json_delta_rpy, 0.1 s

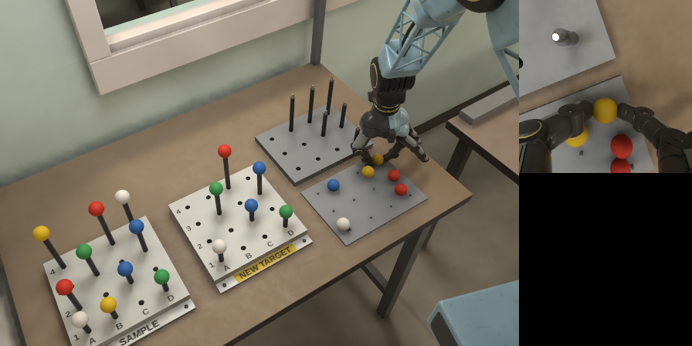R 666 73 831, -1 -6 -100, -13 -99 6, 24, tips 0 -25 175, 30 116 163, 0 22 176, -30 115 165. Base. Camera -72 576 1762, 63 -15 -76, -25 -97 -2

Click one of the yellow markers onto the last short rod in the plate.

{"arm": {"grip": 0.06, "index": {"index_x": 0.0, "index_y": -2.5, "index_z": 1.4}, "ring": {"ring_x": 0.0, "ring_y": -2.5, "ring_z": 1.3}}}
